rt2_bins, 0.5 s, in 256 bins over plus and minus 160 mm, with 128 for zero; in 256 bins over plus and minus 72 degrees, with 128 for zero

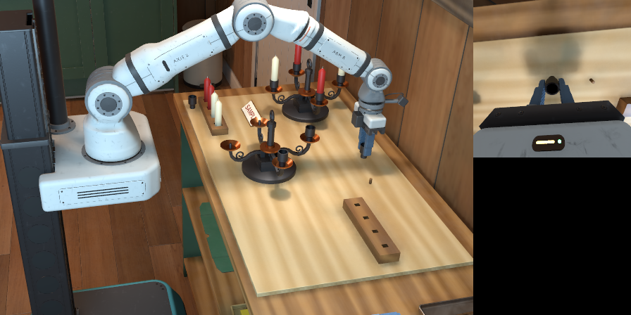R 744 -70 63, 0 0 -100, 0 -100 0, 26. Base. Camera -6 -1535 998, 22 83 -52, 97 -24 3

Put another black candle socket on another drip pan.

0 53 166 182 128 128 128 209 128 128 128
